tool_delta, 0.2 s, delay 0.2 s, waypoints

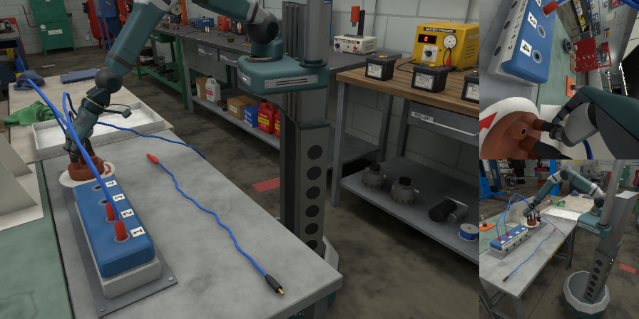R -509 433 955, -49 84 22, -29 8 -95, 2, tips 10 33 124, 16 53 125, 7 45 63. Base. Camera 1414, -2 45 89, 100 5 0

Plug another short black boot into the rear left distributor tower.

R494501497501500499498t509541479i509463476m500500500 B500500500
